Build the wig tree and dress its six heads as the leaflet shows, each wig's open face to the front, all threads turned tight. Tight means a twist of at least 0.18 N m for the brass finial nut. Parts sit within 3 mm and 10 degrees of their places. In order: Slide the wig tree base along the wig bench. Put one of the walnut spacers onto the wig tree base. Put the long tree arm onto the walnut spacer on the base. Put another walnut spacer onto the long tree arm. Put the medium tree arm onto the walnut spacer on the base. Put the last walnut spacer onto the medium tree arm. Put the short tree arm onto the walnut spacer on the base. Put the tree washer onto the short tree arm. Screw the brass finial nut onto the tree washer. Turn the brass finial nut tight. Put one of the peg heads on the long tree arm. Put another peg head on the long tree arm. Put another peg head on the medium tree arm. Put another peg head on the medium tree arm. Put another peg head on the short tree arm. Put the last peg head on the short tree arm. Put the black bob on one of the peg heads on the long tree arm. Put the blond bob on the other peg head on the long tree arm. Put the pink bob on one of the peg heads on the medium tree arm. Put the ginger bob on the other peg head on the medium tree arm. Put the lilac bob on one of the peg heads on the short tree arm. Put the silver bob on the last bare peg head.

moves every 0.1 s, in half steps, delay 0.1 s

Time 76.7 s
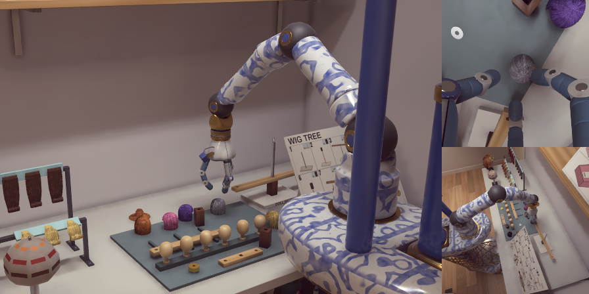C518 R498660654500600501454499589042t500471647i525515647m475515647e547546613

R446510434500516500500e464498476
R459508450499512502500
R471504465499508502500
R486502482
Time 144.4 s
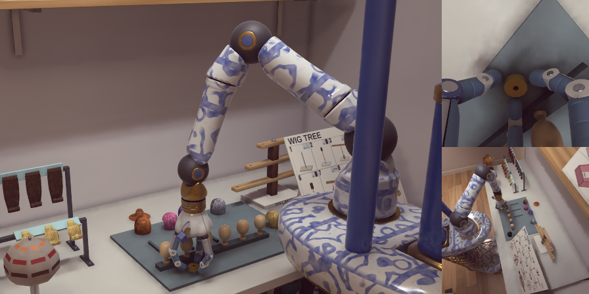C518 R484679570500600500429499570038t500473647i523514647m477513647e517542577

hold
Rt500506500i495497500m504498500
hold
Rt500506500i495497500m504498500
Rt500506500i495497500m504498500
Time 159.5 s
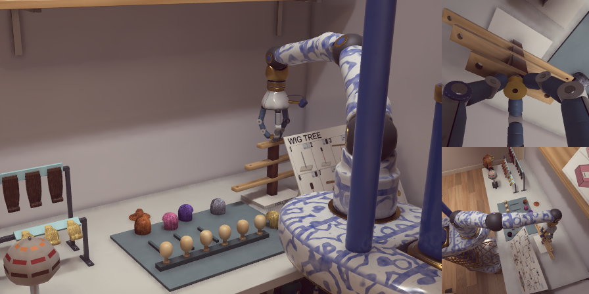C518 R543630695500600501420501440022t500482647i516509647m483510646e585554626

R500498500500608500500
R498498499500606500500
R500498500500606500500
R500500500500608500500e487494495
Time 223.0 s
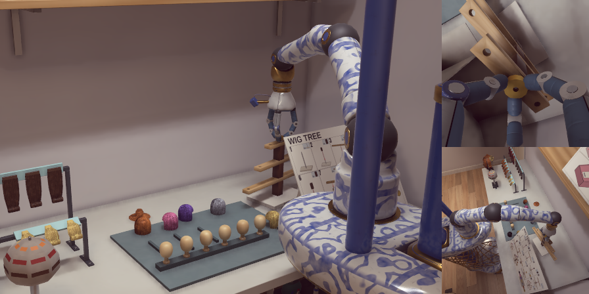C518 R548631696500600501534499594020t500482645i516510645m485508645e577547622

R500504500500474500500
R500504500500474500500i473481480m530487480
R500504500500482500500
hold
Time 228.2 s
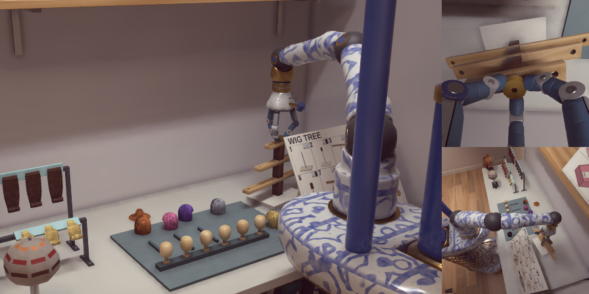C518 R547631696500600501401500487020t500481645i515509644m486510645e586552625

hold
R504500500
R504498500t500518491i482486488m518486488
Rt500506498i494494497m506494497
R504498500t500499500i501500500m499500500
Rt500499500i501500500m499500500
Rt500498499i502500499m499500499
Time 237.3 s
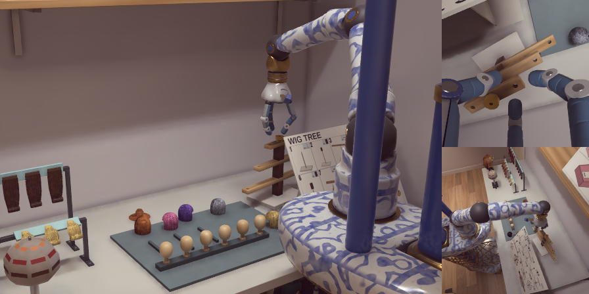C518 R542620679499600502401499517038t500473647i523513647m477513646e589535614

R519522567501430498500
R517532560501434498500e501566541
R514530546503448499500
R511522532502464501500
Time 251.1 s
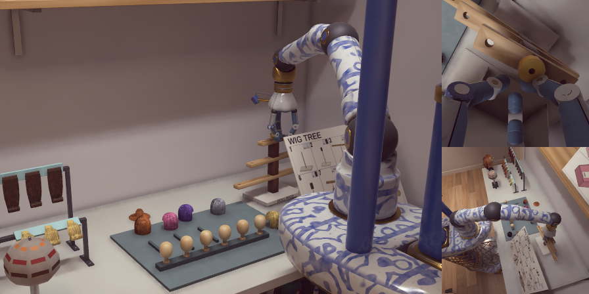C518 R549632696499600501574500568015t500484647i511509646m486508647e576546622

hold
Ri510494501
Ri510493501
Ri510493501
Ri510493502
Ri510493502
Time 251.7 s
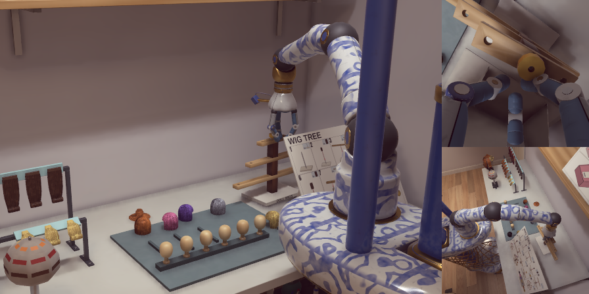C518 R549632696499600501574500568016t500484647i512509646m486508647e576546622

hold
Ri510493501
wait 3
Ri509495501
hold
hold
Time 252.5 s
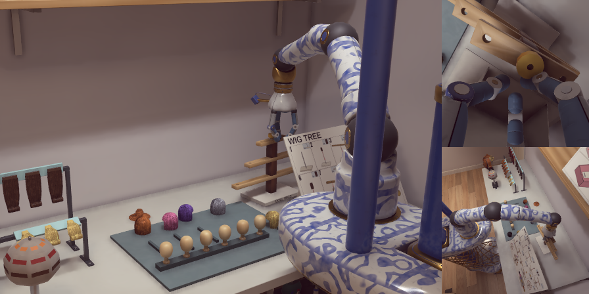C518 R549632695499600501574500568016t500484647i514507647m486508647e576546622

hold
Ri508496501
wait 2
Ri508497501
hold
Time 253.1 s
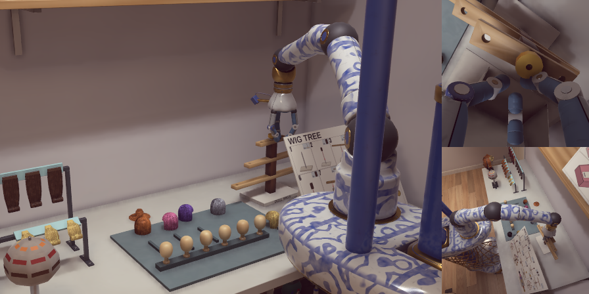C518 R548632695499600501574500568016t500484647i514507647m486508647e576546622

hold
Ri508498501
hold
Ri507498501
R496498500
R499490497i506498501
R500488496i505498501
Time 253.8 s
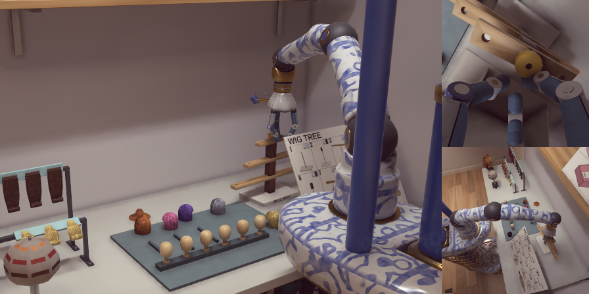C518 R548631695499600501574500568018t500484647i516507647m486508647e576546622

R499490497i503498500
Ri501498500
Ri499497499
R500498500500500500500i499498499
R503486497i498498499
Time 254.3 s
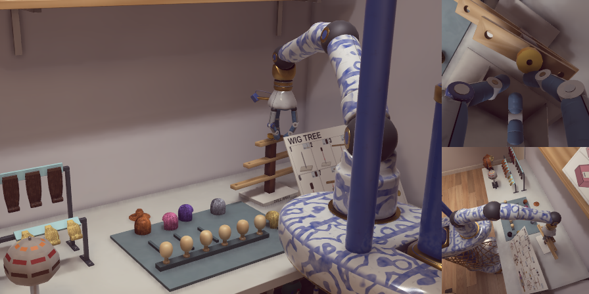C518 R548630695499600501573500568019t500484647i519508648m486508647e576545621

R505470493t500498500i499499499m498501500
R492464477500498500500t500493500i503504500m494504500
R474472462500496500500t500487500i508508500m489506500
R458498441500492500500t500488500i509508500m489506500
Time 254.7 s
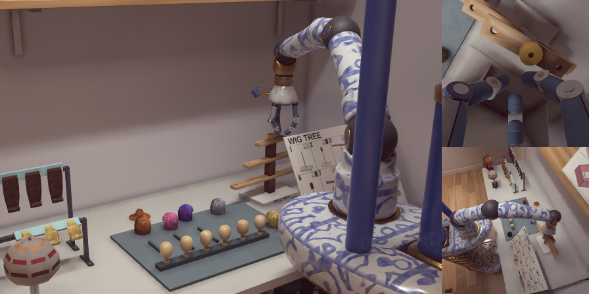C518 R548625693499600501573500568021t500482647i517507646m485509647e576542619

R448526424500488500500
R447542415498486499500m496502500
R448546413498488499500i501501500
R448548413500488500500
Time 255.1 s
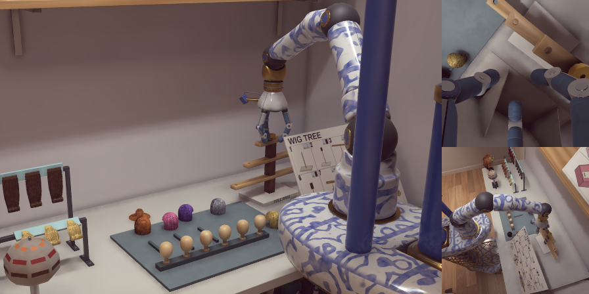C518 R538629678500600501567499574044t500470647i526514646m474515647e573533612

R448548413500486500500e483484483
R451548410497486501500
R455548410497486501500
R463548408500486500500
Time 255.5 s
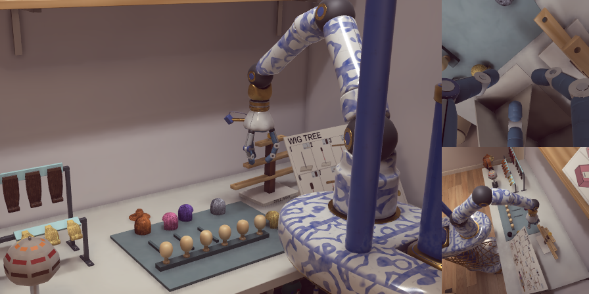C518 R528638661500600501561499580044t500470647i526515646m474515647e569529608

R470548407500486500500
R484546402499486502500
R502544400497486501500
R519538407498488499500
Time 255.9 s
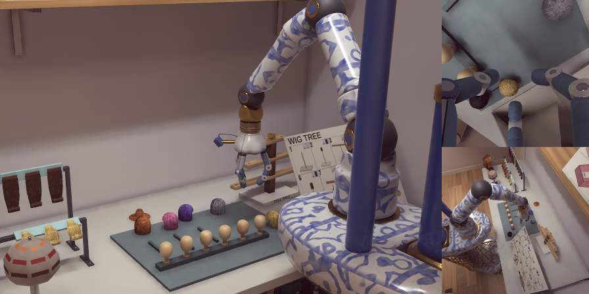C518 R521650639499600501551499586044t500470647i526515646m474515647e562527603

R531532415500488500500
R530526432500490500500
R523518451498494499500
R512510475e503500499
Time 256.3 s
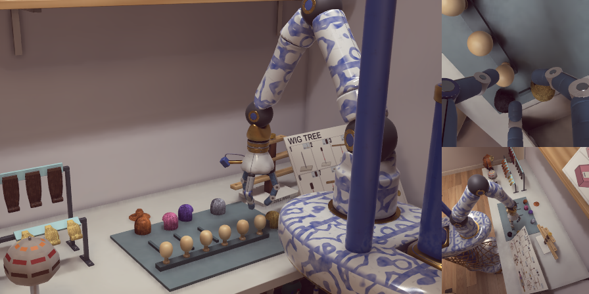C518 R526658621499600501543499590044t500470647i526515646m474515647e559524598

hold
hold
hold
hold
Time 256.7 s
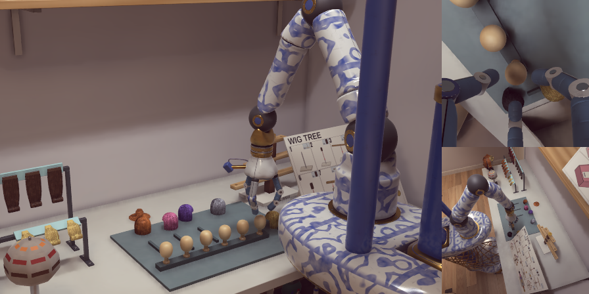C518 R528659617499600500542500591044t500470647i526515646m474515647e559524598

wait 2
R499500497 B500499500
R495500496 B500497500
R491500495 B500495500
R488500493 B500493500
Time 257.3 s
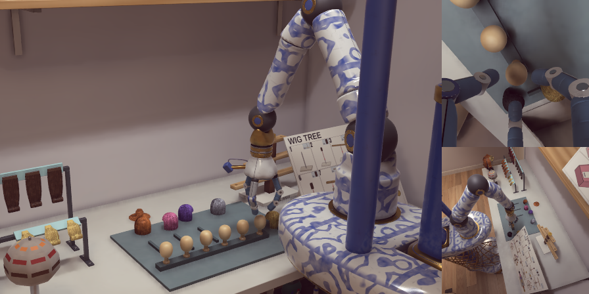C518 R527659617500600500542500591044t500470647i526515646m474515647e560524598

R487498491 B500491500
R485498488 B500490500
R482500486 B500489500
R478500485 B500488500
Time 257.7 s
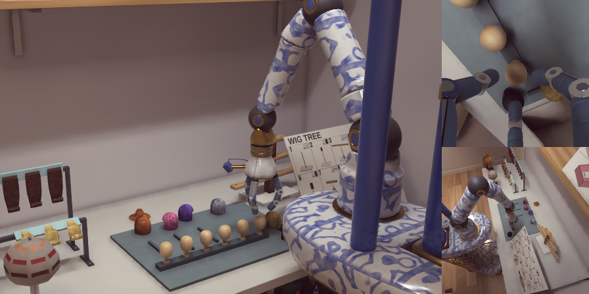C518 R528659617500600500542500591044t500470647i526515646m474515647e560524599

R478500485 B500486500
R478500485 B500485500
R474500484 B500484500
R473500481 B500484500
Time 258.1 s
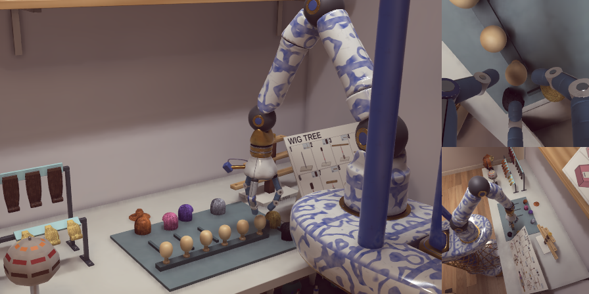C518 R527659617500600500542500591044t500470647i526515646m474515647e561524601

R473500481 B500484500
R475498482 B500484500
R473498481 B500483500
R473500481 B500483500
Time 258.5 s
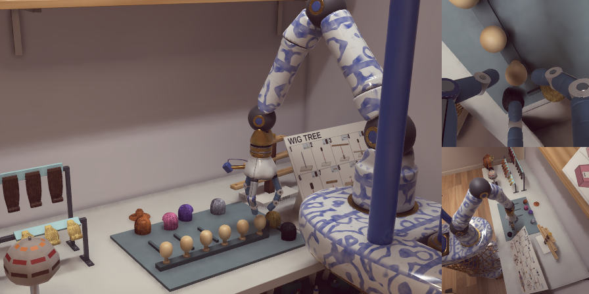C518 R527659617500600500542500591044t500470647i526515646m474515647e563525603

R474500484 B500484500
R476500484 B500485500
R479500483 B500486500
R479500483 B500487500
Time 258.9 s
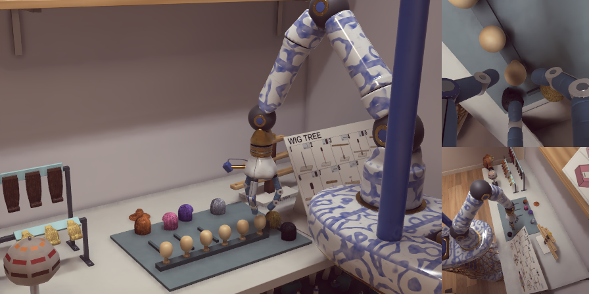C518 R527659617499600500542500591044t500470647i526515646m474515647e565525605

R480500486 B500488500
R483500489 B500490500
R487500491 B500491500
R488500491 B500492500
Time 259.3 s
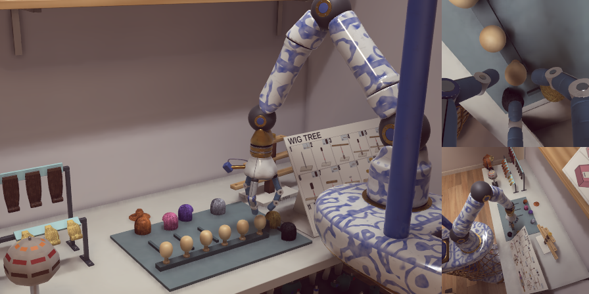C518 R527659617500600500542500591044t500470647i526515646m474515647e567526606

R490498494 B500494500
R493498495 B500496500
hold
hold
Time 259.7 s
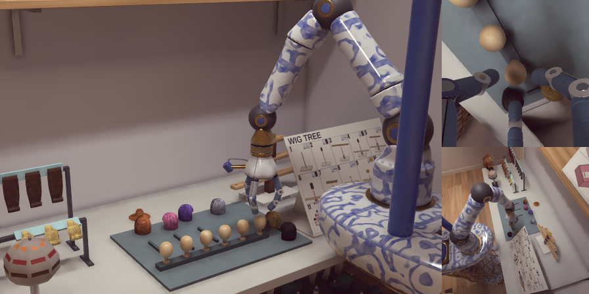C518 R527659617499600500542500591044t500470647i526515646m474515647e568526607

hold
hold
R502514501
R504530500
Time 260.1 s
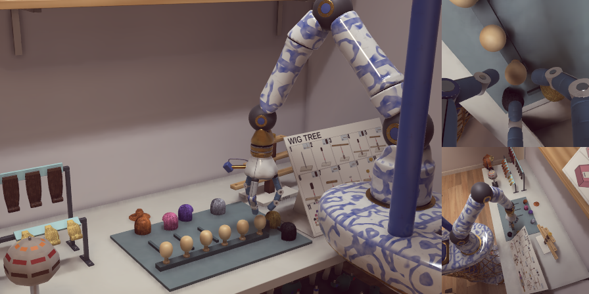C518 R528659617499600500542500591044t500470647i526515646m474515647e568526607

R504538500
R504540500
R502536501
R500530500
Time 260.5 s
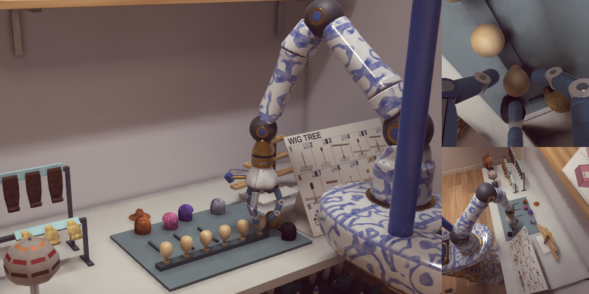C518 R528667617499600500542500591044t500470647i526515646m474515647e563531609

R501518498
hold
hold
Rt500503500i498499500m503498500
Rt500505500i496498500m505497500
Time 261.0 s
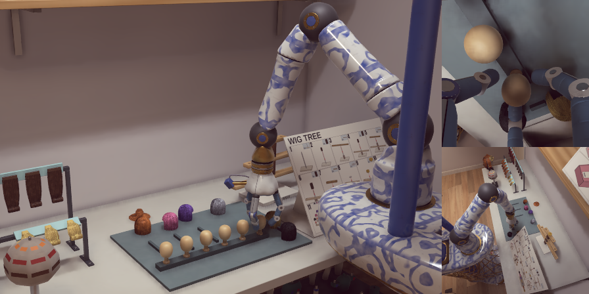C518 R528671617499600500542500591044t500470647i526515646m474515647e560534609

Rt500505500i496498500
Rt500505500i496498500m505497500
Rt500505500i496498500m505497500
Rt500505500i496498500m505497500
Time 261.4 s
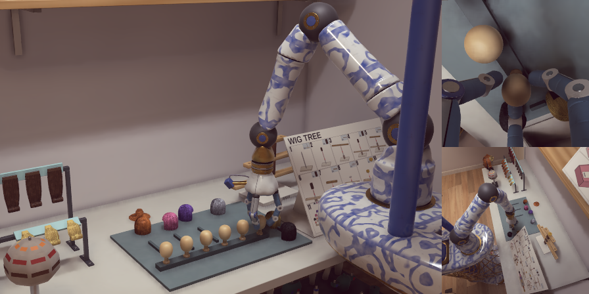C518 R528670617499600500542500591034t500476647i522513647m479512647e560534609

Rt500501499i499499499m502499499
Rt500504498i495497498m506497497
Rt500507497i491495496m510495495
Rt500509496i488494495m511494494
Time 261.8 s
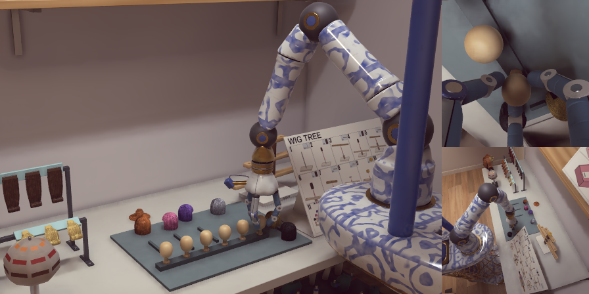C518 R528670617499600500542500591031t500477647i521512647m481511647e560534609

R500498500
R500490500t500508497m510494495
R500480500
R502472501m510494496
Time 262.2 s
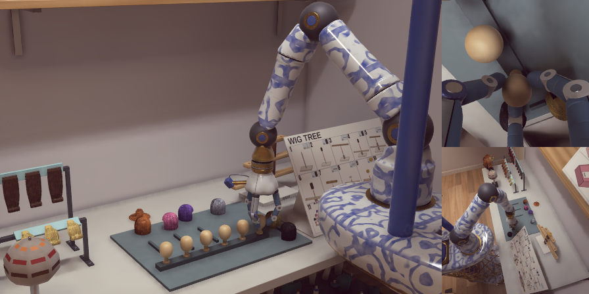C518 R528670617499600500542500591028t500479646i521512646m482511646e561533609

R499466502
R499464502
R500468500
R500480500
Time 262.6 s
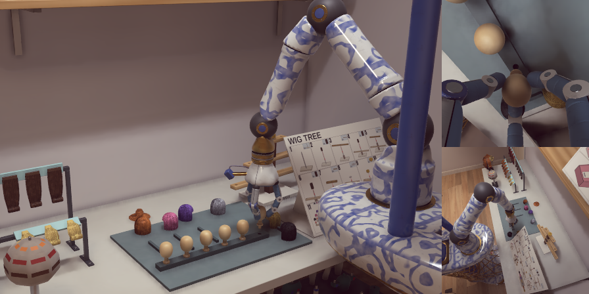C518 R528663617499600500542500591029t500479646i520512646m481510646e565528607

hold
hold
hold
R497496518500502500500
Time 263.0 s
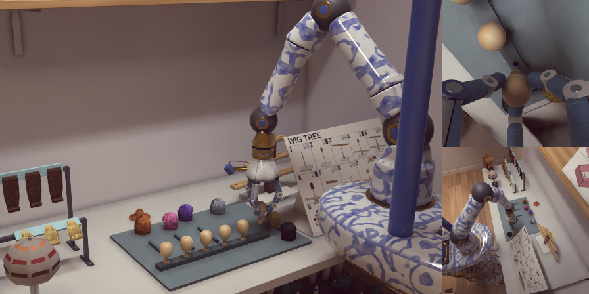C518 R528660617499600500542500591029t500479646i520512646m481510646e567527607

R491492539500504500500
R487490561500508500500
R484486580502510501500e516516536
R482484592502510501500
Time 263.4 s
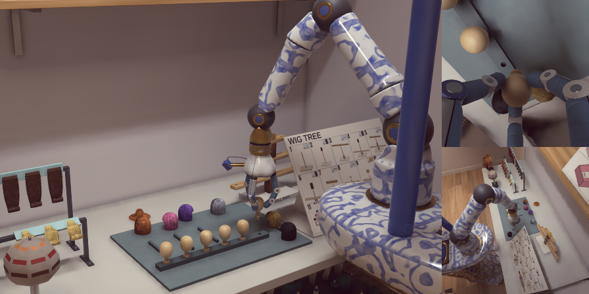C518 R527659625499600500545500589029t500479646i520512646m481510646e568528610

R482484596500512500500i489493495m511495495
R480482597500512500500
R480482597502512501500
R481482600502512501500
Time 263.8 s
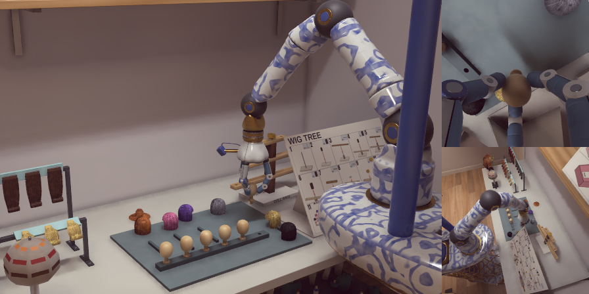C518 R522655645499600500553500585028t500479646i520512646m482511646e571533619

R480484597502512501500
R482486590502510501500
R485488578502508501500
R488490560502506501500e500532523
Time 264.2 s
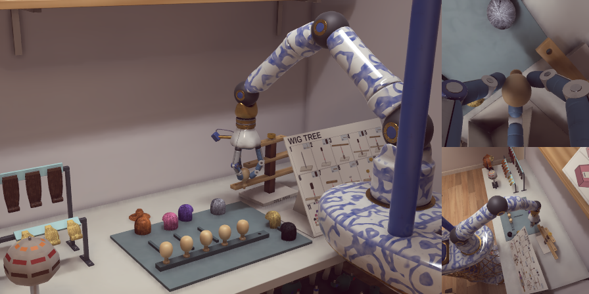C518 R518652665499600500560500580028t500479646i521512646m482511646e570541626

R490494543502504501500
R496498522
hold
R500498500
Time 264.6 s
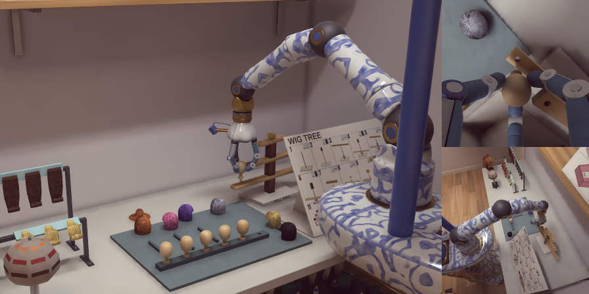C518 R516650675499600501562500578028t500479646i521512646m482511646e570547630

hold
hold
hold
R490506503499500502500
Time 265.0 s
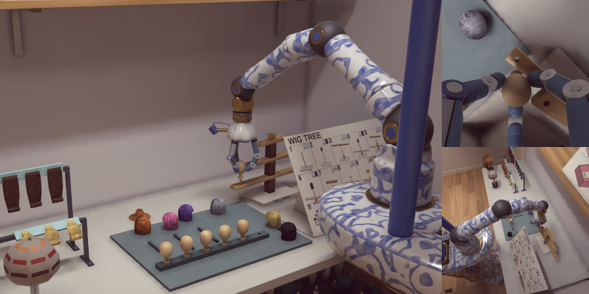C518 R516650675499600501562500578028t500479646i521512646m482511646e570546629

R483512506
R483514506499500502500
R489514502
R496512500
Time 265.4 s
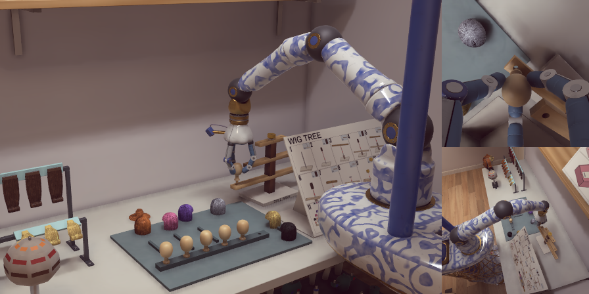C518 R513653676498600501562501578028t500479646i521512646m482511646e568549630

R497512501m510495496
R500508500
hold
hold
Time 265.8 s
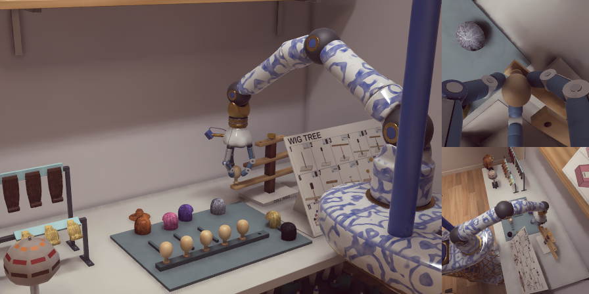C518 R513655676498600501562501578029t500479646i521512646m482511646e567551631

hold
R500506500
R500512500
R500510500
Ri488494494
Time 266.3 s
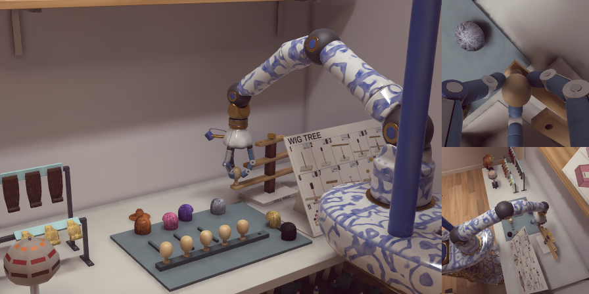C518 R513656676498600501562501578029t500479646i521512646m482511646e567552631

hold
hold
Rt500504499i494497498m505497498
Rt500499500i500500501m501500500
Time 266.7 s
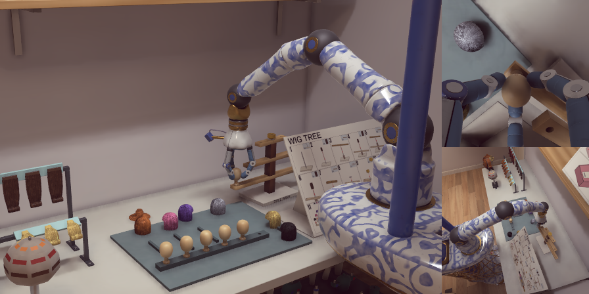C518 R513657676498600501562501578028t500479646i520512646m481511646e567552631

Ri501500500m499501500
Rt500498500i501501500m499501500
Rt500498500i502501500m498501500
Rt500497500i502501500m498502500
Rt500494500i505503500m495503500
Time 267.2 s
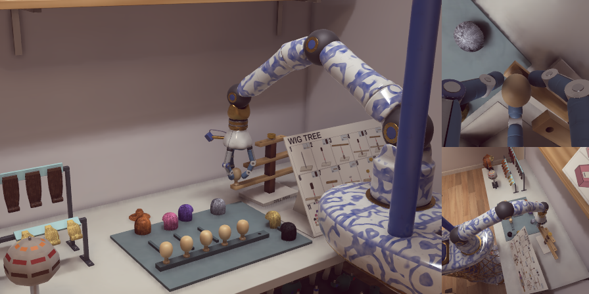C518 R513657676498600501562501578033t500476647i522513647m480512647e567552631

Ri503502500
Rm496502500
hold
hold
hold
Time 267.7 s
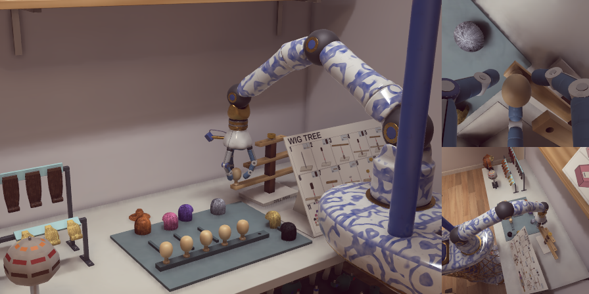C518 R513657676498600501562501578044t500470647i526515647m474515647e567552631

R500478500
R501454498
R503442482
R503446460500498500500
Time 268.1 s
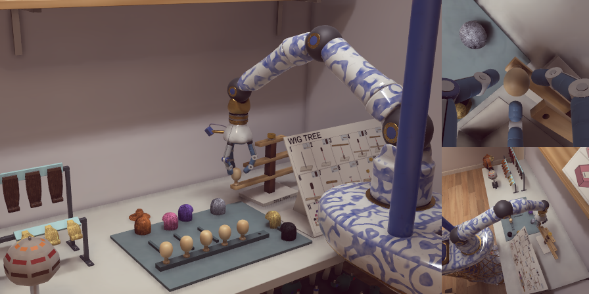C518 R513652676498600501562501578044t500470647i526515647m474515647e568549630

R503470426500492500500
R502500400498490499500
R505516388498490499500e501458464
R505518388499488497500e499464463
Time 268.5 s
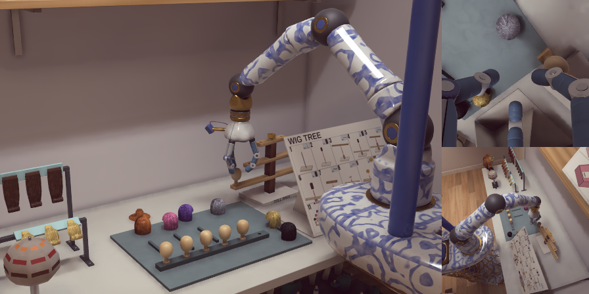C518 R513647658498600501558501581044t500470647i526515647m474515647e570538622

R505516388499488497500
R505518386499488497500
R505522386498488499500
R506526391498488499500
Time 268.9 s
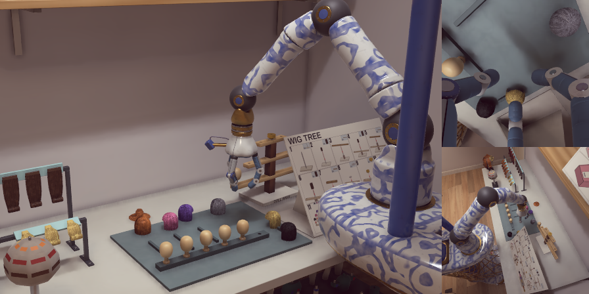C518 R514650637499600501551500586044t500470647i526515647m474515647e568531613

R505530399500490500500
R504532407501490498500
R501526430499492497500
R503520454
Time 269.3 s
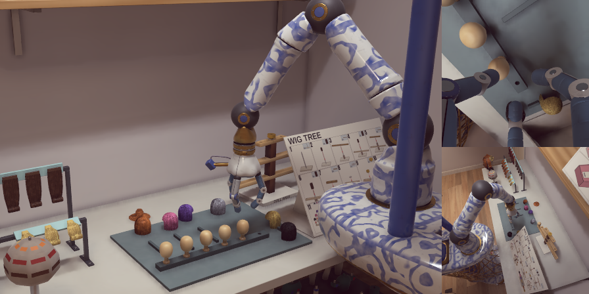C518 R516657613499600501544499590044t500470647i526515647m474515647e563528604

R503510475498498499500
hold
hold
R499500502
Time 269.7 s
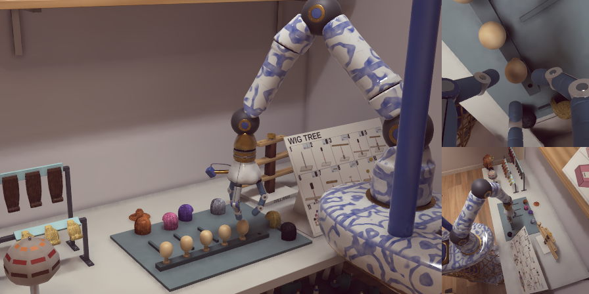C518 R516659609500600501542500591044t500470647i526515647m474515647e560529602

hold
hold
R500514500
R500530500
R500538500
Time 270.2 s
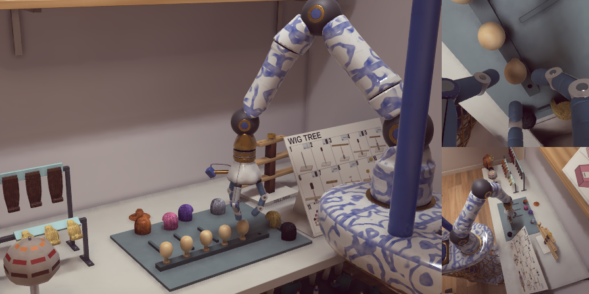C518 R516660609500600500542500591044t500470647i526515647m474515647e559530602

R500536500e480524512
R500532500
R500530500
R500518500
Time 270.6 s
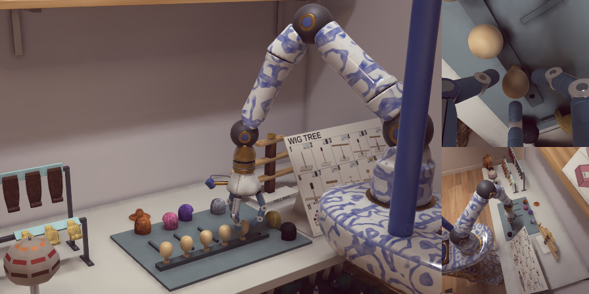C518 R516668609500600500542500591044t500470647i526515647m474515647e555535604

hold
hold
Rt500503500i498498500m502498500
Rt500505500i496497500m504497500
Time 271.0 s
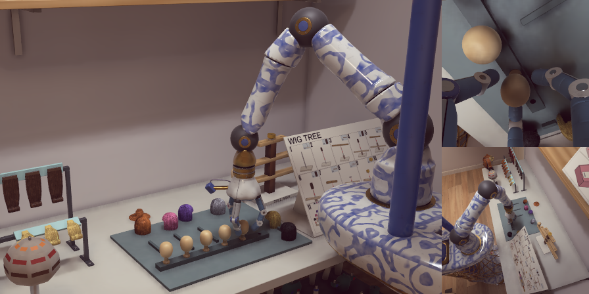C518 R516671609500600500542500591044t500470647i526515647m474515647e553536604

hold
Rt500505500i495498500m505498500
Rt500505500i495498500m505498500
Rt500505500i495498500m505498500
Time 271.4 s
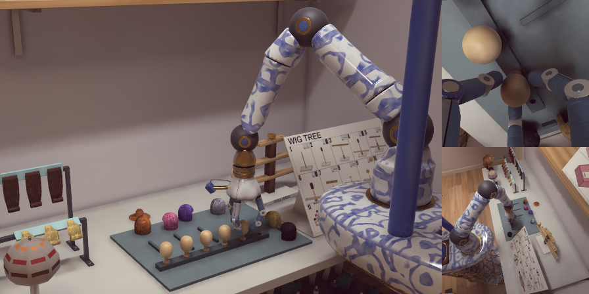C518 R516671609500600500542500591035t500475647i522513647m477513647e553536604

Rt500501500i499499500m501499500
Rt500503498i495497497m505497497
Rt500507497i491494495m509494495
Rt500509496i489493494m511493494
